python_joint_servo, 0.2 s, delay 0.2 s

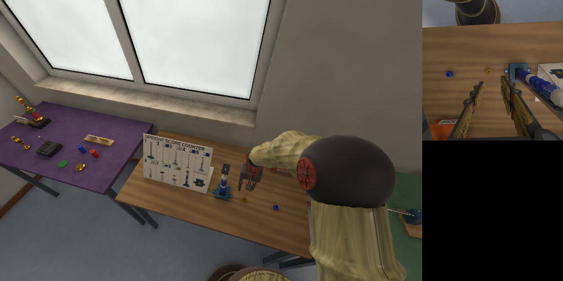R joints -31 13 34 101 0 31 18, 464 259 169, 1 1 -100, -23 97 0, 42. Torso joints 254. Camera 45 233 991, 56 31 -76, 48 -88 0
arm.servo_j([-0.538, 0.223, 0.594, 1.763, 0.000, 0.545, 0.306])
arm.gripper.move(0.042)
torso.move(0.254)

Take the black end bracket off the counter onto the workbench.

arm.servo_j([-0.570, 0.109, 0.493, 1.767, -0.001, 0.758, 0.338])
arm.gripper.move(0.045)
